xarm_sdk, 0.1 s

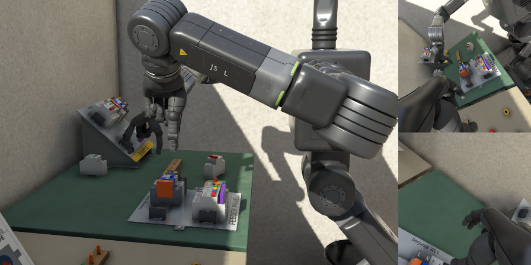R 486 65 150, -1 0 -100, 100 -3 -1, 68, tips 15 7 124, 24 89 125, 6 89 125, -10 40 66, -21 39 59. L 313 435 284, 0 -1 -100, -17 99 -1, 33, tips 15 -13 124, 15 -79 125, 7 -43 74, -10 -41 66, -21 -39 60. Base. Camera 160 1099 458, 16 -96 -23, -99 -16 1
right.set_servo_cartesian([486.1, 65.4, 150.0, -179.7, -0.1, 88.2])
right.set_gripper_position(599)
right.move_thumb(14.9, 6.5, 124.3)
right.move_index(23.8, 88.9, 125.2)
right.move_middle(5.8, 89.5, 125.1)
right.move_ring(-10.2, 40.4, 66.4)
right.move_little(-21.2, 39.3, 59.0)
left.set_servo_cartesian([313.1, 434.7, 283.6, -179.7, -0.1, -170.2])
left.set_gripper_position(294)
left.move_thumb(15.2, -13.2, 124.5)
left.move_index(14.8, -79.4, 125.0)
left.move_middle(6.6, -43.3, 73.8)
left.move_ring(-9.8, -40.7, 66.3)
left.move_little(-21.1, -39.5, 59.8)
base.move(0.0, 0.0, 0.0)

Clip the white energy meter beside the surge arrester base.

right.set_servo_cartesian([538.9, 29.0, 165.9, -180.2, 0.1, 88.2])
right.set_gripper_position(574)
right.move_thumb(14.8, 8.2, 124.4)
right.move_index(23.7, 87.9, 125.2)
right.move_middle(6.8, 89.5, 125.1)
right.move_ring(-10.3, 40.5, 65.6)
right.move_little(-20.9, 39.3, 59.2)
left.set_servo_cartesian([313.5, 434.7, 283.4, -179.7, -0.2, -170.2])
left.set_gripper_position(296)
left.move_thumb(15.2, -13.4, 124.5)
left.move_index(14.8, -79.1, 125.0)
left.move_middle(6.6, -43.3, 74.0)
left.move_ring(-9.8, -40.7, 65.7)
left.move_little(-21.7, -39.6, 59.2)
base.move(0.0, -0.1, 0.0)
